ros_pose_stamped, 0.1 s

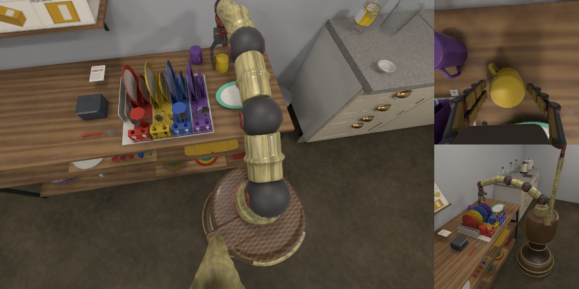R 814 -247 69, 0 0 -100, -30 -95 0, 94. Base. Camera 34 163 838, 36 -17 -92, -44 -90 0
pose: {position: {x: 0.8137, y: -0.2468, z: 0.0692}, orientation: {x: -0.988, y: 0.154, z: -0.001, w: 0.002}}
gripper: {position: 0.0937}
base: {forward: 0.0000, left: 0.0000, turn_left: 0.000}

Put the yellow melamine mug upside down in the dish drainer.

pose: {position: {x: 0.8147, y: -0.2465, z: 0.0691}, orientation: {x: -0.988, y: 0.154, z: 0.000, w: 0.002}}
gripper: {position: 0.0537}
base: {forward: 0.0000, left: -0.0001, turn_left: 0.000}
